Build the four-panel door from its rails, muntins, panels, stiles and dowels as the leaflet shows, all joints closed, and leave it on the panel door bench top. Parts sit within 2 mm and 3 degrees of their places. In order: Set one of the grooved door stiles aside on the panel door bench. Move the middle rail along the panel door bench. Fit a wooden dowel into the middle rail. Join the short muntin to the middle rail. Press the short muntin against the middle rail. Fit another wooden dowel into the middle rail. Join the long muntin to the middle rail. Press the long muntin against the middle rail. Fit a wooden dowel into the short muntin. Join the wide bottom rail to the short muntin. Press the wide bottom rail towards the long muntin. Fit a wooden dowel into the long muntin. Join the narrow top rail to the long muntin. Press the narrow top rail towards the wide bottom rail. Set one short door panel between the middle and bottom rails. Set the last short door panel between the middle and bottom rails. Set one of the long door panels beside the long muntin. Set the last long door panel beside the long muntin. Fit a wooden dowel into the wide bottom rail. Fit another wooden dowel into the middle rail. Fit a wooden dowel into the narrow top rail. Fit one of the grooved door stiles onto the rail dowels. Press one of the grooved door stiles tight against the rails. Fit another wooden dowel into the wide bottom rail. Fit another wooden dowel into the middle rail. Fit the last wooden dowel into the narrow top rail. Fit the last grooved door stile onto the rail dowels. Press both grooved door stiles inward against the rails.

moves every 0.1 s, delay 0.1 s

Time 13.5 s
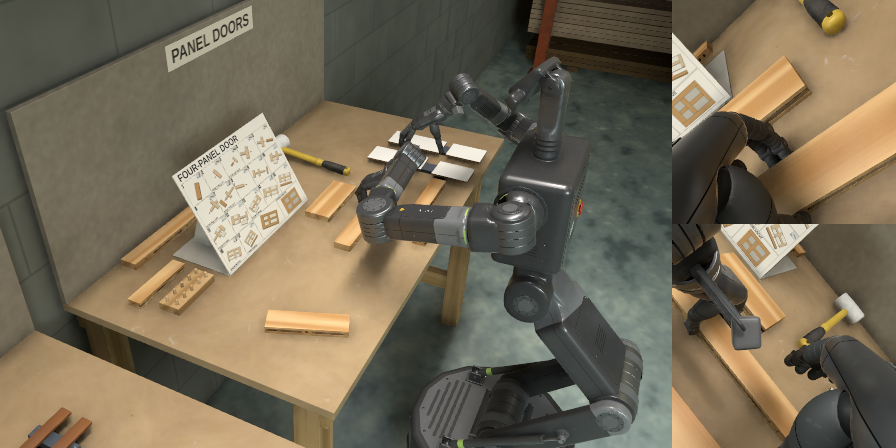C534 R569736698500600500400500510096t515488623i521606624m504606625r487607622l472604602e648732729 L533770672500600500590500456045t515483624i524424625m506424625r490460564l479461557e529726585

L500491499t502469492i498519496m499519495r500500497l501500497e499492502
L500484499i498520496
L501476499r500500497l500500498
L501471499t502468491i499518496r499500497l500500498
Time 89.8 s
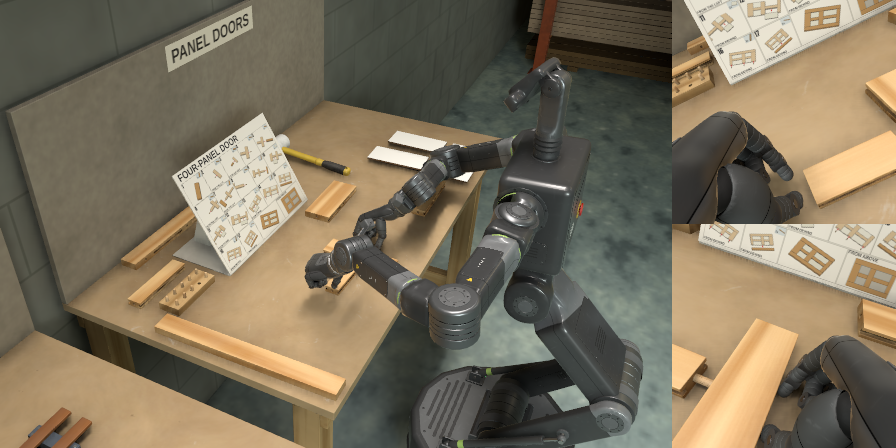C534 R525770616482592465411500546017t515524624i515569625m507544574r490540566l478539559e589744692 L500762568515595527588500452004t515467624i516440625m506456574r490460566l479461560e560707480

R503499503506501497500 L501516502
R502499502504501498500 L502515502
L502511501
R500499498 L503505503
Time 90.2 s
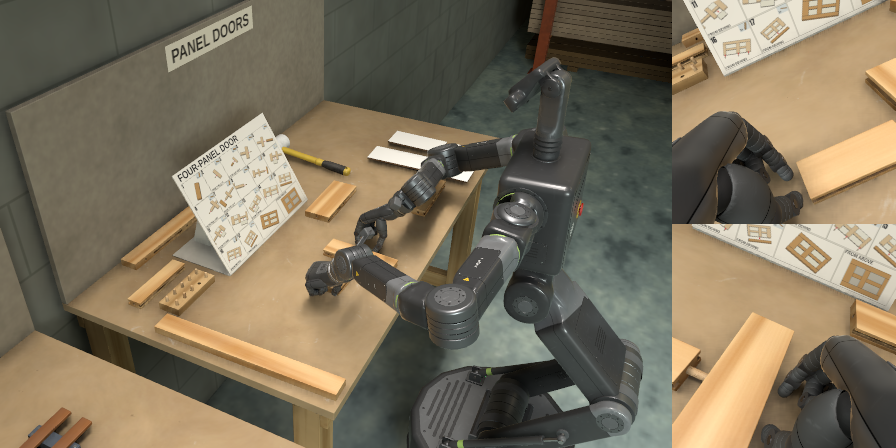C534 R526770617485595473412500548017t515524624i515569625m507544574r490540566l478539559e586742690 L500769568515595528588500453004t515467624i516440625m506456574r490460566l479461560e559708480

R498500495 L504501506
R496500492 L505499509
R496500491 L506499510
R495501490t501500501i500501500 L507499511
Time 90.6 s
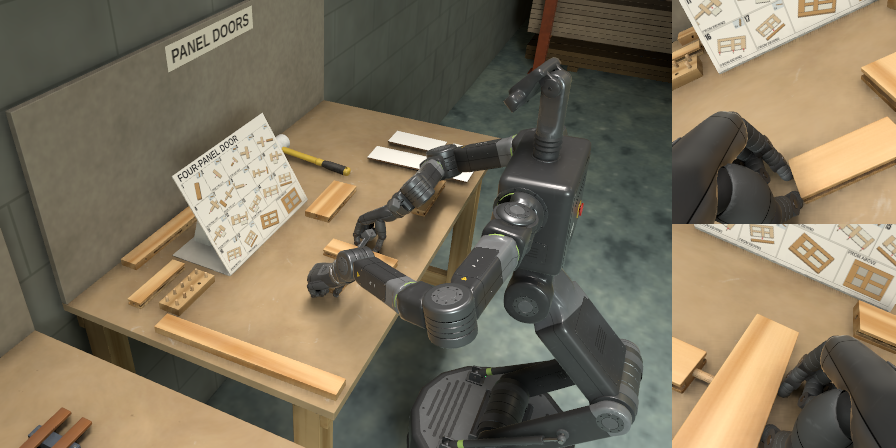C534 R525770615485595473412500548017t514524624i515569625m507544574r490540566l478539559e585742688 L501770570514595528588500453004t514467624i516440625m506456574r490460566l479461560e558708481

R495501488 L508500514t501500500
R494502486t503500501e492498489 L509500516
R493503484499498501500t505500501 L510500518t502500500
R493503481i502497500 L511501519
